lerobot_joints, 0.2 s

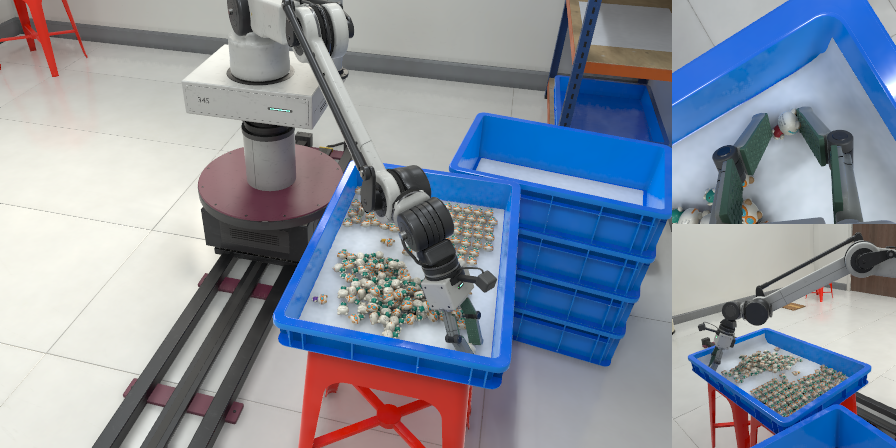R joints -39 81 116 15 66 147, 785 680 486, 17 43 -88, 93 -37 0, 26. Torso joints 36. Base. Camera 1601 645 1324, -78 -21 -59, -26 97 1
{"j1.pos": -38.8, "j2.pos": 80.6, "j3.pos": 115.5, "j4.pos": 14.7, "j5.pos": 66.0, "j6.pos": 147.4, "grip.pos": 21, "t1.pos": 36.3, "forward.pos": 0.0, "left.pos": 0.0, "turn_left.pos": 0.0}

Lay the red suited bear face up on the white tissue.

{"j1.pos": -38.8, "j2.pos": 80.6, "j3.pos": 115.5, "j4.pos": 14.7, "j5.pos": 66.0, "j6.pos": 147.4, "grip.pos": 18, "t1.pos": 36.3, "forward.pos": -0.1, "left.pos": 0.0, "turn_left.pos": 0.0}
